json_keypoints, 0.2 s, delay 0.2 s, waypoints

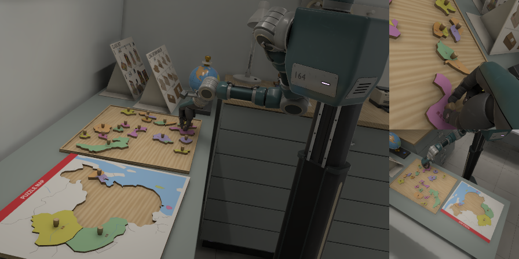R -22 -597 36, 0 -1 -100, -8 -100 1, 1, tips 15 34 124, 16 57 126, 7 44 72, -10 40 64, -21 39 57. Base. Camera 959 545 564, -64 -70 -33, -76 63 14
{"arm": {"points": [-21.4, -596.1, 155.8, -21.0, -586.1, 35.7, -22.8, -607.4, 35.8], "thumb": [14.8, 34.2, 124.3], "index": [15.9, 57.3, 125.5], "middle": [6.6, 44.0, 72.2], "ring": [-9.7, 40.1, 63.6], "little": [-20.9, 38.8, 56.9]}, "base": [0.0, 0.0, 0.000]}

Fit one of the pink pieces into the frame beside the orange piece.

{"arm": {"points": [-20.7, -595.2, 186.0, -20.5, -586.0, 65.9, -22.2, -606.4, 66.1], "thumb": [15.5, 41.9, 122.1], "index": [16.8, 49.7, 123.8], "middle": [6.6, 44.0, 69.2], "ring": [-9.7, 40.1, 60.6], "little": [-20.0, 38.8, 55.1]}, "base": [0.3, -0.1, 0.000]}
